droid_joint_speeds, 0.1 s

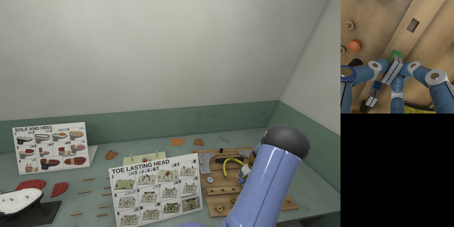R joints 49 42 2 103 -2 36 -41, 373 -345 55, 0 1 -100, 100 -8 -1, 13, tips 0 -22 147, 9 5 147, -9 5 146. Torso joints 585. Base. Camera 28 136 808, 82 -14 -56, -16 -99 0

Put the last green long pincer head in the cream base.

[0.00, 0.00, 0.00, 0.00, 0.00, 0.00, 0.00, 1.00, 0.000, 0.052, -0.031, -0.065, -0.041, -0.062, 0.070, -0.046, -0.052, 0.000, 0.000, 0.000, 0.00]
